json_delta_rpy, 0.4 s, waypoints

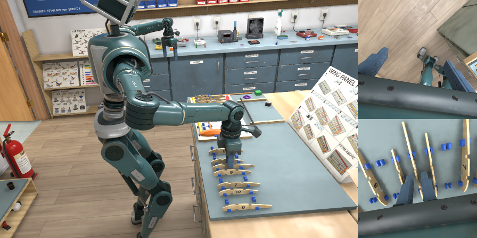R 360 -482 44, 0 -1 -100, -18 -98 1, 17. L 333 445 193, 0 1 -100, 40 -92 -1, 110. Base. Camera 60 -1142 637, 16 86 -49, 97 -22 -6

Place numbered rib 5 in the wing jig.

{"right": {"position": {"x": -0.2, "y": 0.0, "z": -5.6}}, "base": {"forward": 0.0, "left": -0.1, "turn_left": 0.0}}
